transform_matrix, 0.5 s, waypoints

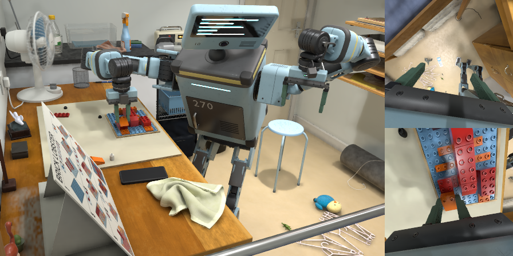R 412 -268 63, 0 0 -100, -74 68 0, 30. L 333 384 227, 0 0 -100, 0 -100 0, 110. Base. Camera 1498 500 645, -83 -36 -42, -41 91 5
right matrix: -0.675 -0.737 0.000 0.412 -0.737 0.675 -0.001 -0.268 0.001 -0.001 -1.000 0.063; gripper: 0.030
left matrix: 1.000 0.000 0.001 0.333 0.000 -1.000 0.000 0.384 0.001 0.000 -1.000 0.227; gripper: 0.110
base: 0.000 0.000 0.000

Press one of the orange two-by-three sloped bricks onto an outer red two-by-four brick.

right matrix: -0.675 -0.737 -0.001 0.412 -0.737 0.675 -0.001 -0.268 0.002 0.000 -1.000 0.047; gripper: 0.000
